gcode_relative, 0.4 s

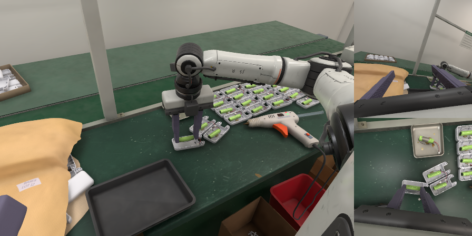R 327 -524 39, 1 -10 -100, -86 -50 4, 49. L 424 -33 314, 47 -88 -7, -79 -46 42, 128. Camera 216 -8 520, 21 -76 -62, -96 -28 2

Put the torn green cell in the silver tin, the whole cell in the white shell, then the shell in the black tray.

T1 G91 G1 X-0.4 Y0.2 Z-8.8 A0.0 B0.0 C0.0 S43.5
